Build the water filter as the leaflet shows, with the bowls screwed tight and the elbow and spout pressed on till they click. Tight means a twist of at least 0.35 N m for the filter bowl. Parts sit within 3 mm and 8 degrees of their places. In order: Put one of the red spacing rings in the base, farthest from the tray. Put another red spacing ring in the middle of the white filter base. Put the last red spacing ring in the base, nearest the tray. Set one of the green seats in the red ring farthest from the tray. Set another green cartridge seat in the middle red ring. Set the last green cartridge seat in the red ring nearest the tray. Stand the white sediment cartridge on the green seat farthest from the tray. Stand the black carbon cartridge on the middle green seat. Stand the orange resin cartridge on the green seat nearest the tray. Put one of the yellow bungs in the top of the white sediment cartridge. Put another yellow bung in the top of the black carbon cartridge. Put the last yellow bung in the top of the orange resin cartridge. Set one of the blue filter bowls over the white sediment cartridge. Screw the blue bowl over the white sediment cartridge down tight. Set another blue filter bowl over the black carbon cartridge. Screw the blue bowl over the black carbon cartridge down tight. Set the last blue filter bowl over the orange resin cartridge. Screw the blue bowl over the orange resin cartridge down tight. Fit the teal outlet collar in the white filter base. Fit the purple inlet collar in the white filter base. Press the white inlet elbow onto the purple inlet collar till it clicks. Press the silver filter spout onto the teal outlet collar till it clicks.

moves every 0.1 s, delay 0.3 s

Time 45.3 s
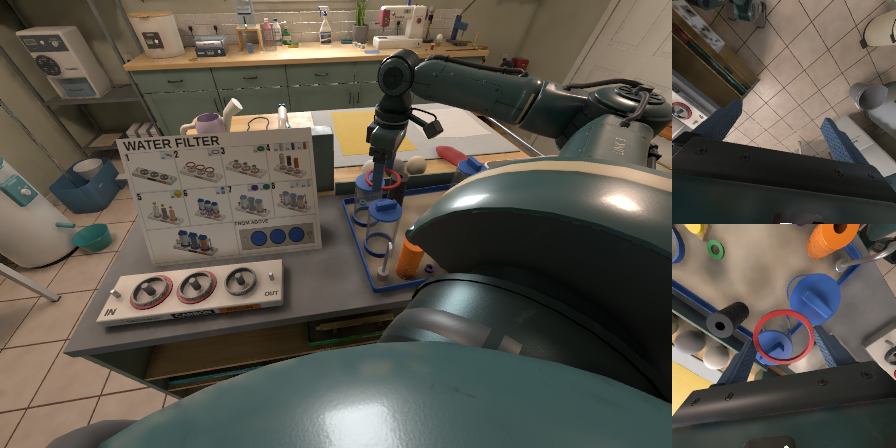C546 R525587370502600500457500410080e590537331 L373551209500600501430500429110e396530145 E455546

R454502473
R455502473e465510519
R455502473e461508518
R455502474e459509516
R454503473e454510514
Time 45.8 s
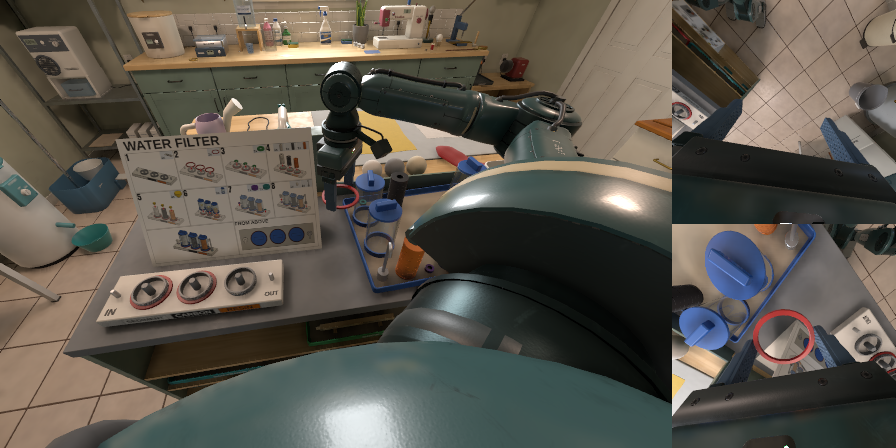C546 R500589355501600500457500410080e575543342 L373551209500600501430500429110e396530145 E455546

R454503473500499500500e452510511
R455502473e452507508
R455503474
R455506474
R456512475
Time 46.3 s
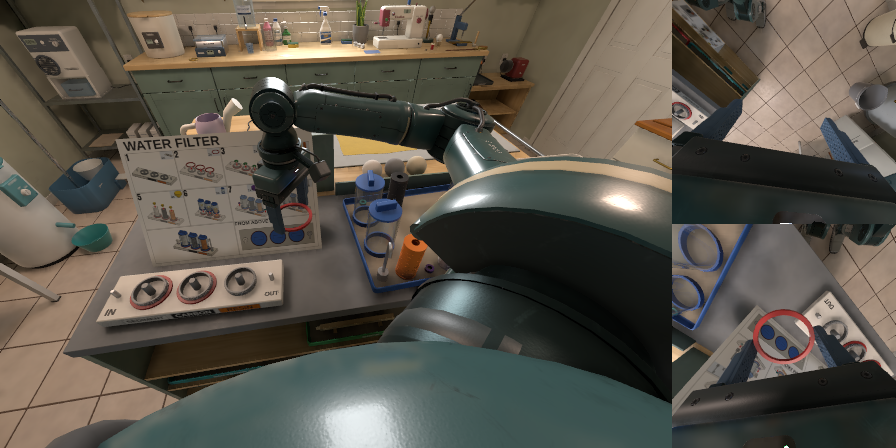C546 R475590341501600500458500409080e551549350 L373551209500600501430500429110e396530145 E455546

R461522478
R468533481
R477542487
R486547493501500501500
R494542497
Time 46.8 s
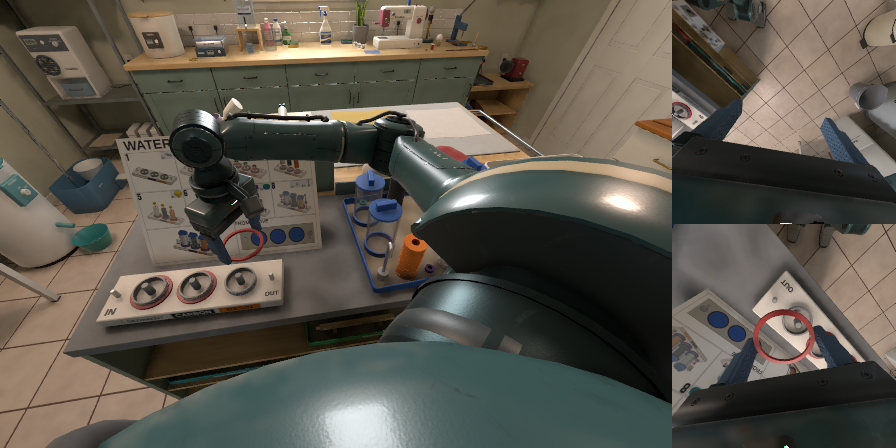C546 R453598327501600500458500409080e525553350 L373551209500600501430500429110e396530145 E455546

R499532499
R500517500
hold
hold
hold
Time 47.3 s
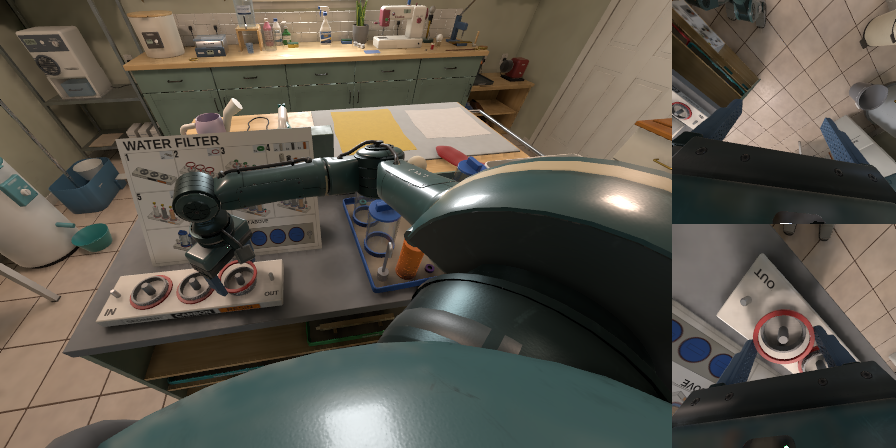C546 R447618324500600500458501409080e519563346 L373551209500600501430500429110e396530145 E455546

R501502501499500500500
R500505501498500499500
R500506501
R500507500500500500500
R500509500
R500511500e500500500
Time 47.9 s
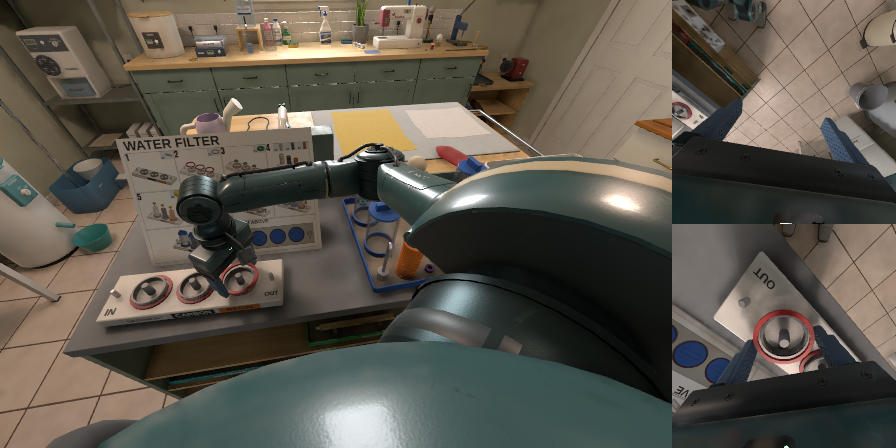C546 R447620324501600499458499409080e519564345 L373551209500600501430500429110e396530145 E455546

R500507500e500499500
hold
hold
hold
R500500500500500500510
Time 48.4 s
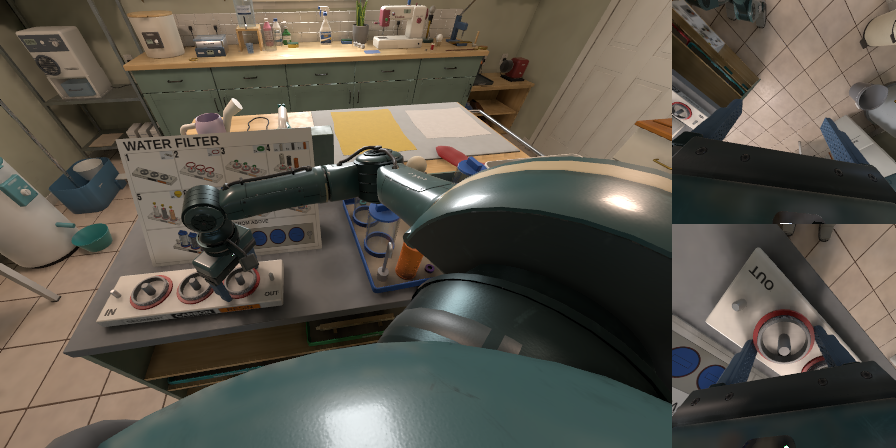C546 R447624324501600499458499409080e519565345 L373551209500600501430500429110e396530145 E455546

hold
hold
hold
R500498500
R500494500
R500487500
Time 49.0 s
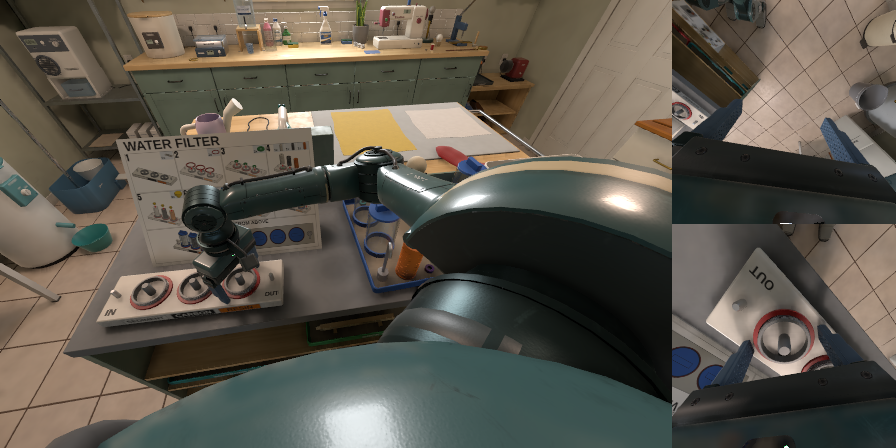C546 R447624324501600499458499409090e519565345 L373551209500600501430500429110e396530145 E455546

R501478500
R505468502
R511458504500499500500
R520456509500497500500
R530461513500496500500
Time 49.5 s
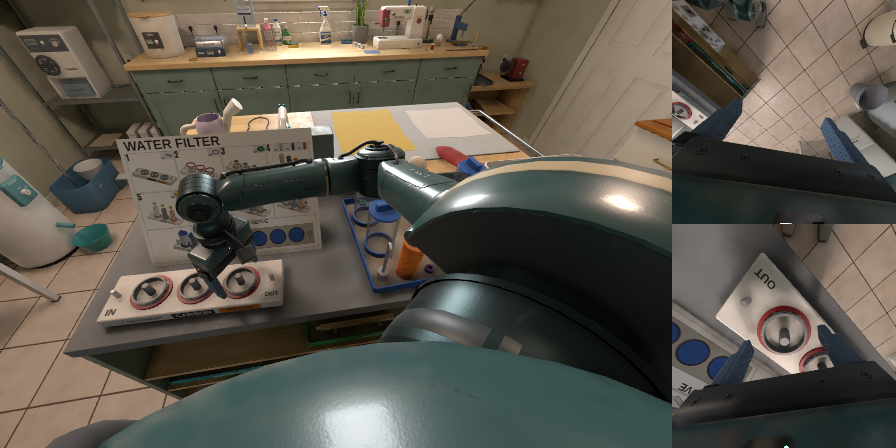C546 R448617324501600499458499409090e519563346 L373551209500600501430501429110e396530145 E455546

R539472516500496500500
R544481519500495499500
R547489520500494499500
R548493521499494500500
R549495521499495500500
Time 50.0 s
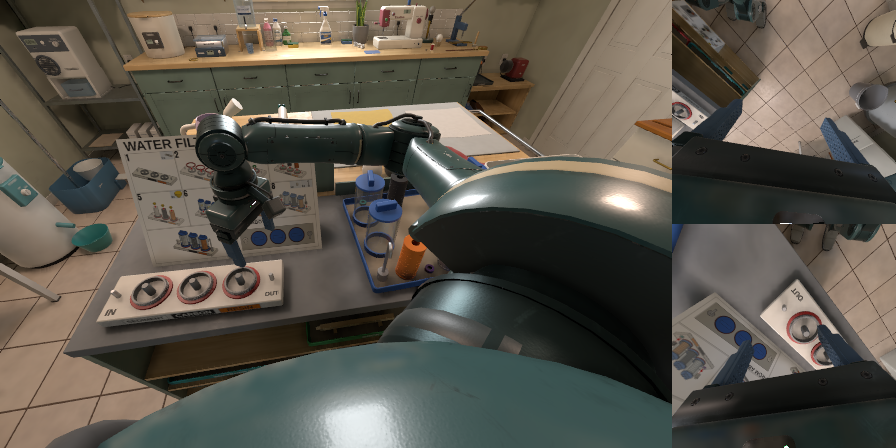C546 R463597331500600500463500407090e532554350 L373551209500600501430501429110e396530145 E455546

R549495521500495500500
R548494521501494500500
R548494521500494499500
R548494521500495499500
R548495521500495500500
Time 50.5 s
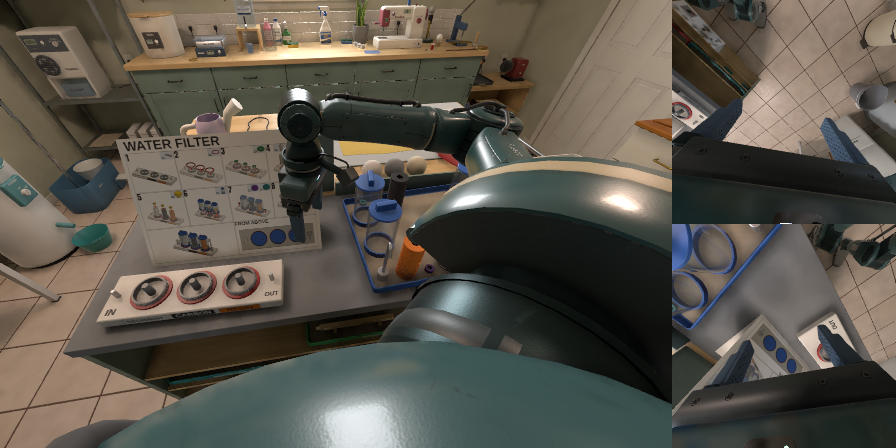C546 R489593342500600499474499403090e561549348 L373551209500600501430501429110e396530145 E455546

R548495521500495500496
R548494521500495500500
R548494521501494500496
R548494521501494500500e527487472
R548495521500495500496
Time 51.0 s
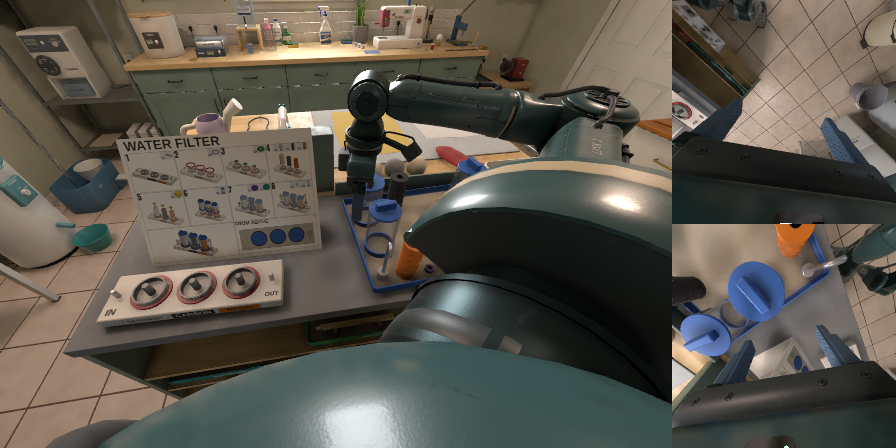C546 R515590354500600499484499401086e585539335 L373551209500600501430501429110e396530145 E455546

R548494521500495500500
R549495521501494500496
R548495521501494500500
R548496521501494500496
R548499521501494500500e507499488
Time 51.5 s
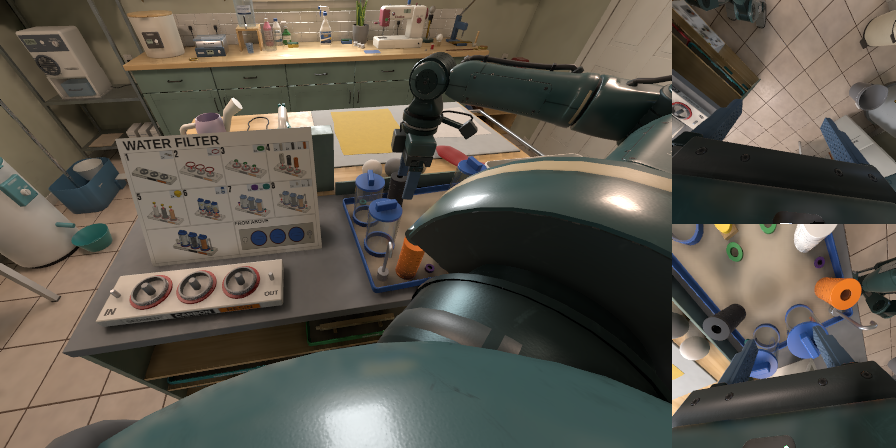C546 R541586366500600499494499400074e600531320 L373551209500600501430500429110e396530145 E455546

R546509520501495499496
R542521518500495499500
R532534514500496499496
R520544510
R510550506501499500496
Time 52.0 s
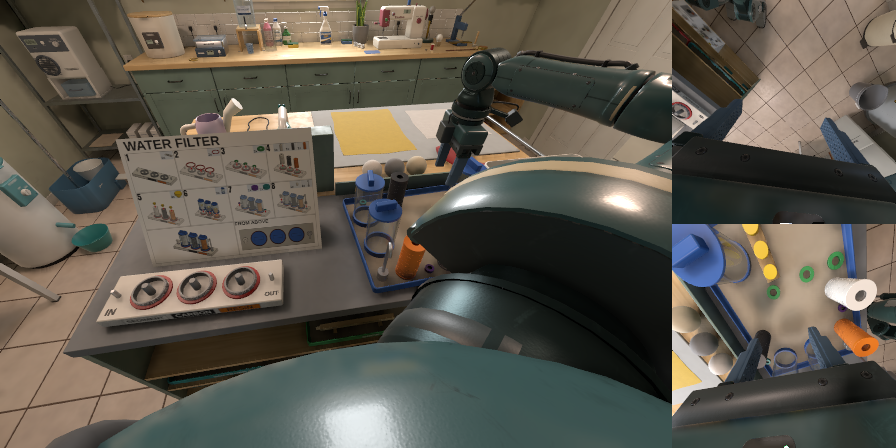C546 R567588377500600500505500400066e605529312 L373551209500600501430501429110e396530145 E455546

R504552503
R500548501501500500496
R500538500
R500524500500500499496
hold
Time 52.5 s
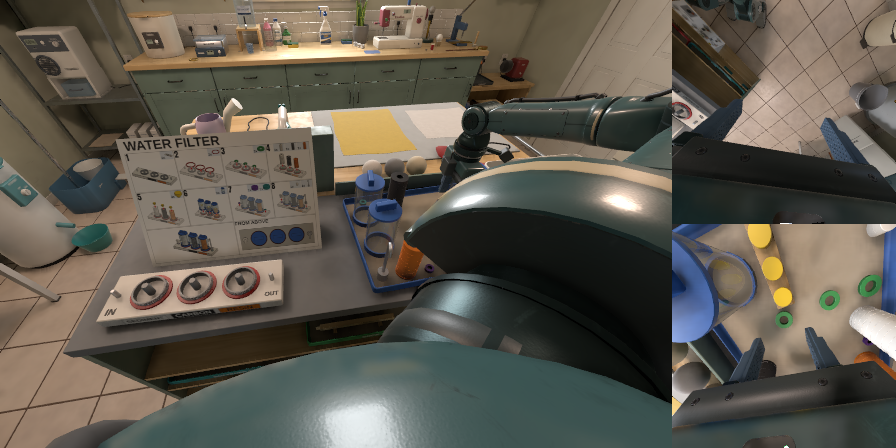C546 R575613381500600500509500400054e603530315 L373551209500600501430501429110e396530145 E455546

hold
hold
R500500500
R500503500
R500507500
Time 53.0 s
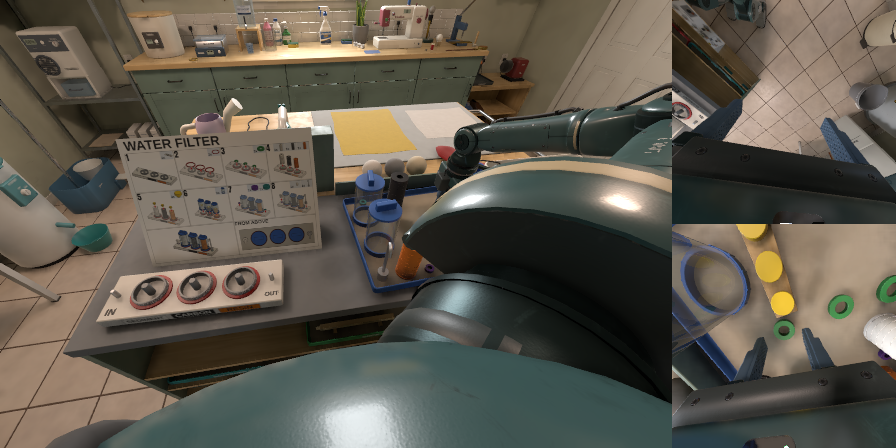C546 R575622381501600500509500400050e601532319 L373551209500600501430501429110e396530145 E455546

R500512501499500500500
R500517501
R500517500
R500510500
R500504500
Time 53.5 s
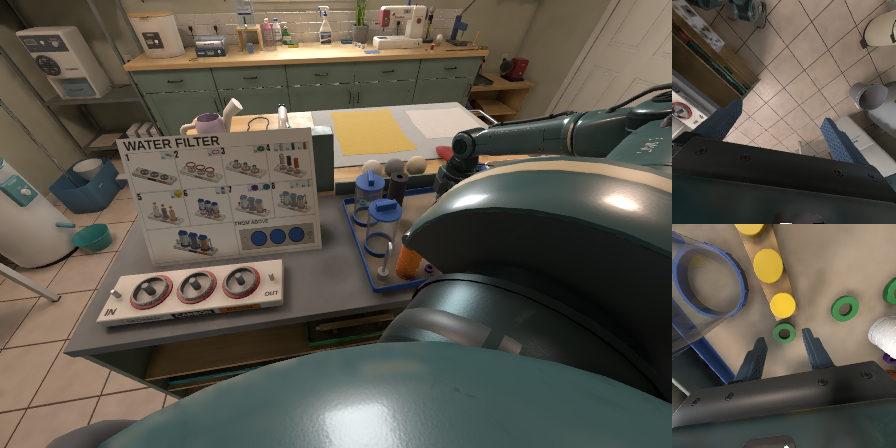C546 R575625381500600499509499400050e600532320 L373551209500600501430500429110e396530145 E455546

hold
hold
R500500500500500499496
hold
R500500500500500500496
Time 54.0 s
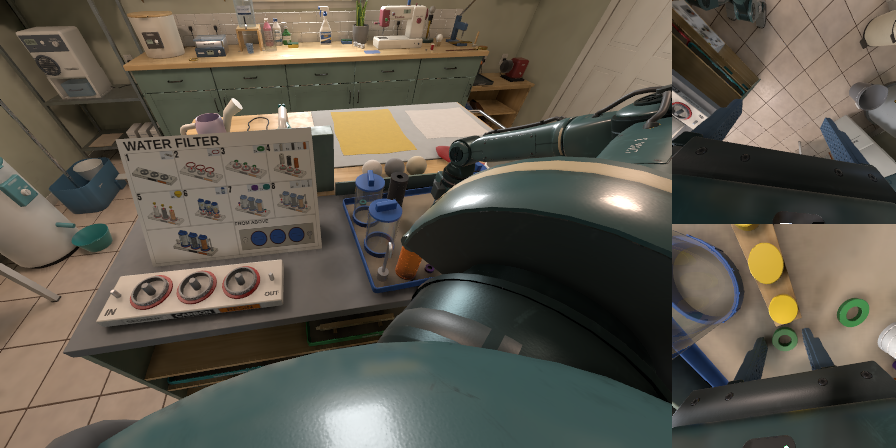C546 R575629381500600499509499400050e598534322 L373551209500600501430500429110e396530145 E455546

hold
R500500500500500500496
hold
R500500500500500500496
hold
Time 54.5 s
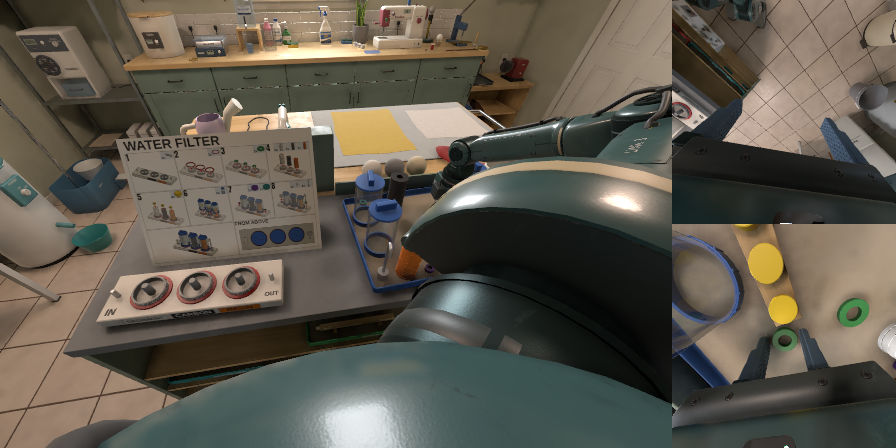C546 R575629381501600499509499400038e598534322 L373551209500600501430500429110e396530145 E455546

R500500500500500500496
hold
R500500500500500500496
R500500500500500500505
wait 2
R500487500
R500473499
R500460499
R500452499e511496483
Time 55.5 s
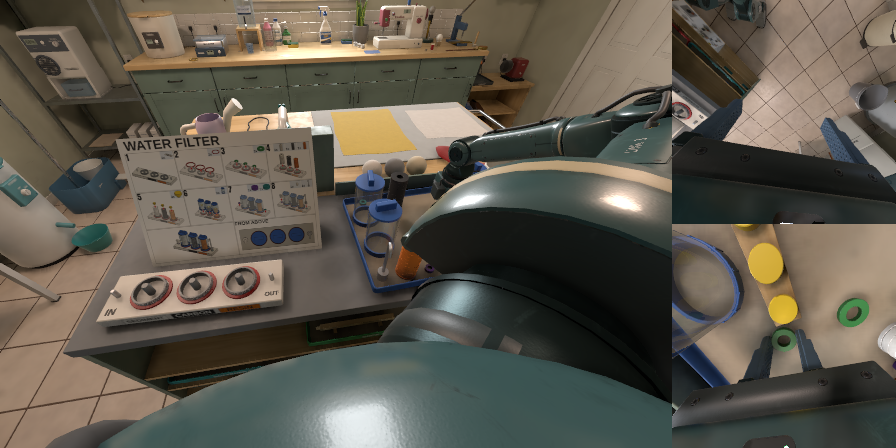C546 R575629381501600499509499400033e598534322 L373551209500600501430500429110e396530145 E455546

R500447499e510497484
R499447499
R495448498
R489450496
R477458491
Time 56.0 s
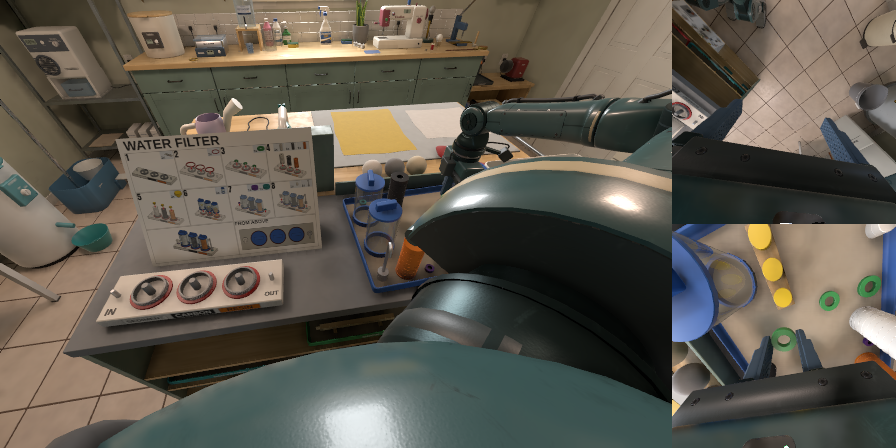C546 R575607381501600499508499400033e603530315 L373551209500600501430500429110e396530145 E455546

R465467487499500501500
R456482485
R451495483
R450503483
R450506483
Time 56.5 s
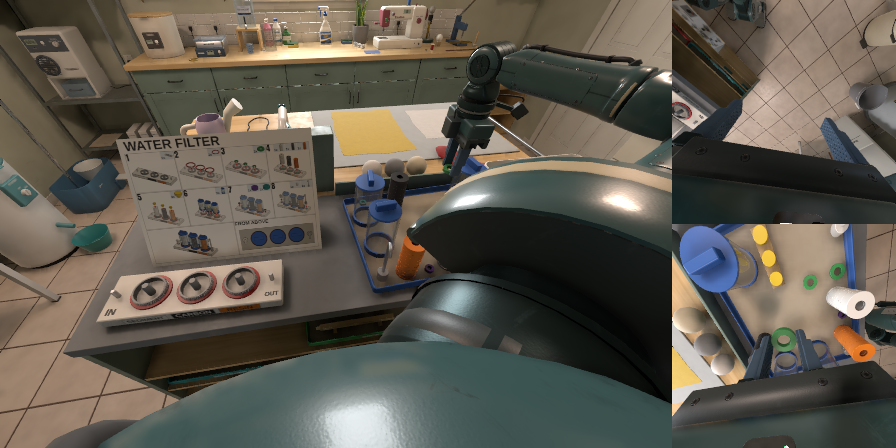C546 R566583377501600500508499400033e604529313 L373551209500600501430500429110e396530145 E455546

R450507483
R449508482
R450508482
R451507483
R451507483
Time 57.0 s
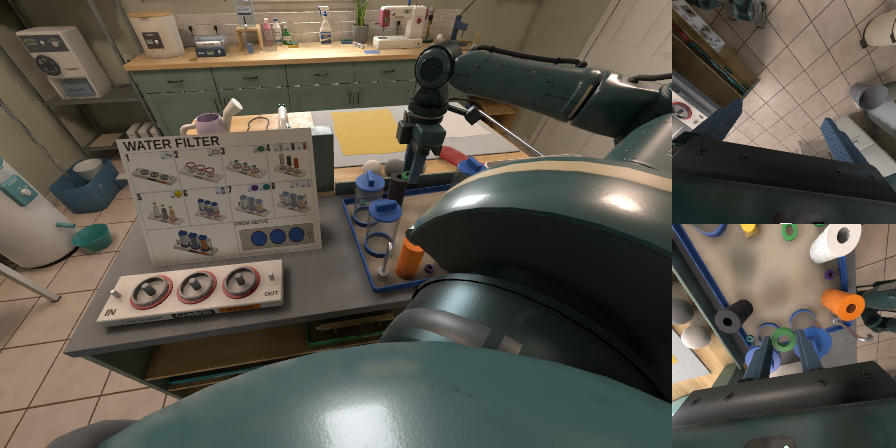C546 R539584368501600499508499400033e598532322 L373551209500600501430500429110e396530145 E455546

R450508482
R450508482
R450507483e460515525
R450507483e455513523
R451507483500500500500e452513520
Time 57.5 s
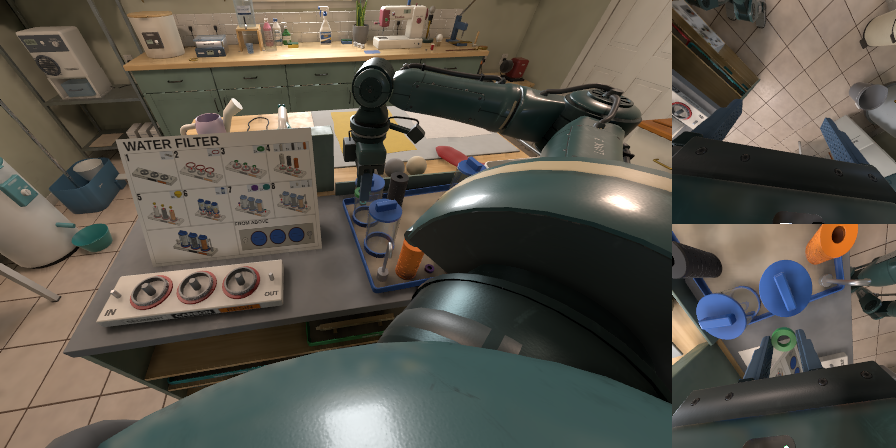C546 R512588358500600500508500400033e584540337 L373551209500600501430500429110e396530145 E455546

R451508483e451514516
R450507483500499500500e450512513
R450508482
R450507482
R451507483
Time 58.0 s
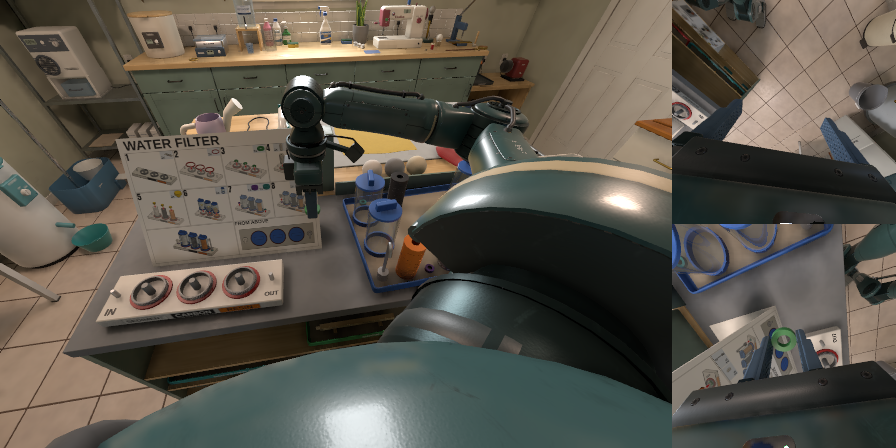C546 R485592348501600499508499400033e559548348 L373551209500600501430500429110e396530145 E455546

R451507483
R450507483
R451507483
R451508483
R450508483e452499485
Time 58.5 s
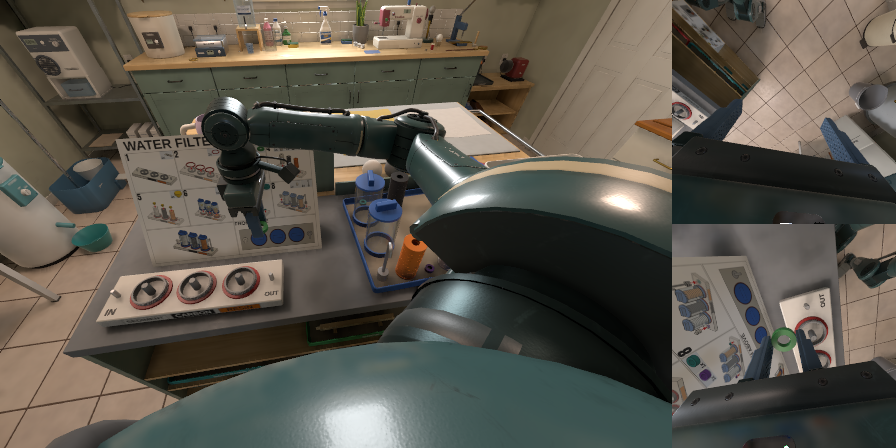C546 R458596339501600499509499400033e531553350 L373551209500600501430500429110e396530145 E455546

R450507483
R450507483
R451508483
R450509484501500501500
R451514484
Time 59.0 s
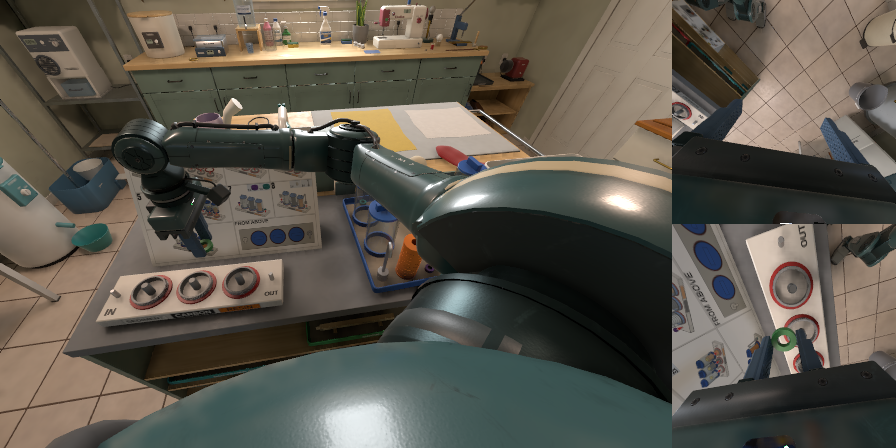C546 R430600329501600499509499400033e504554343 L373551209500600501430500429110e396530145 E455546

R456520486
R469524490
R482524495
R493515499
R498505501
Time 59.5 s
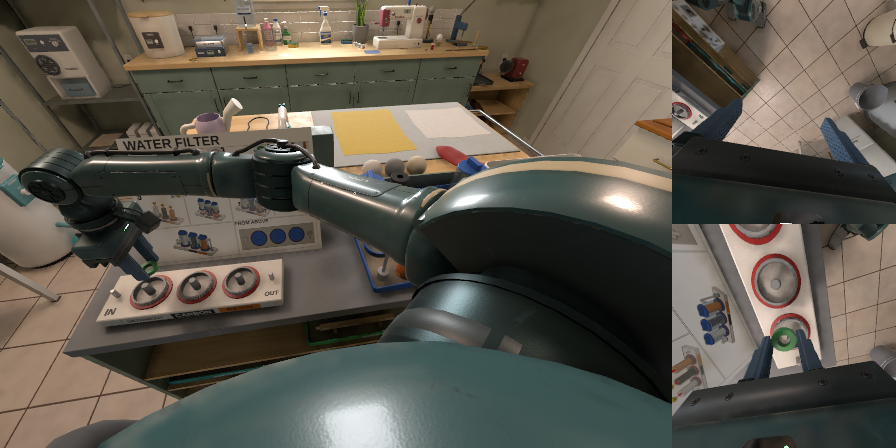C546 R403608319501600500509500400033e477554321 L373551209500600501430500429110e396530145 E455546

hold
hold
R501503499
R501507499
R500508499
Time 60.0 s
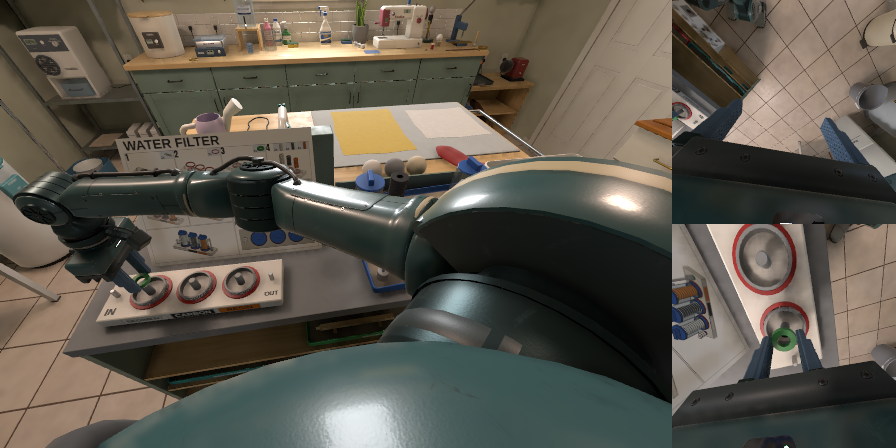C546 R400614318500600500509500400033e475555318 L373551209500600501430500429110e396530145 E455546

R500508499
R500510500
R500511501
R500507500
R500503500
